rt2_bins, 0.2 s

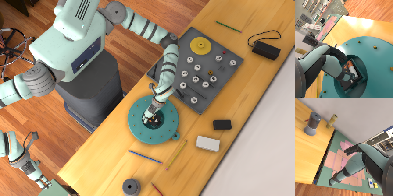R 361 -480 263, 1 0 -100, 94 -34 1, 81, tips 13 -10 103, 18 89 104, 3 90 105. L 496 2 46, 0 0 -100, -1 100 0, 42, tips 13 -7 104, 20 -61 105, 5 -61 104. Base. Camera 718 -311 1198, -23 31 -92, 79 61 1

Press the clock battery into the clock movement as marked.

0 128 128 128 128 128 128 0 128 128 128 128 128 128 128 128 128 128 128 125 128 128 128 175 128 128 128 128 128 128 128 128 128 128 128 128
